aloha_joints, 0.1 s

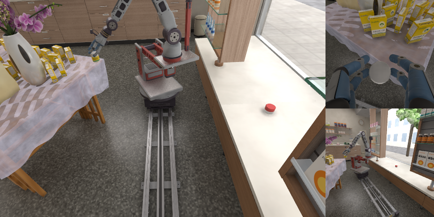R joints 99 17 122 -1 -6 90, 226 -617 491, -11 -72 -68, -99 14 0, 44, tips 18 -30 147, 18 30 147, -18 32 147, -18 -32 147. Torso joints 245. Base. Camera 1614 -688 1035, -69 30 -66, 44 90 -4
[1.720, 0.298, 2.124, -0.010, -0.099, 1.575, 0.35, 0.018, -0.030, 0.147, 0.018, 0.030, 0.147, -0.018, 0.032, 0.147, -0.018, -0.032, 0.147, 0.245, 0.000, 0.000, 0.000]

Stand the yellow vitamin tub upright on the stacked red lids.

[1.634, 0.233, 2.207, 0.065, -0.089, 1.505, 0.35, 0.018, -0.030, 0.146, 0.018, 0.030, 0.147, -0.018, 0.021, 0.145, -0.018, -0.021, 0.145, 0.245, 0.000, 0.000, 0.000]
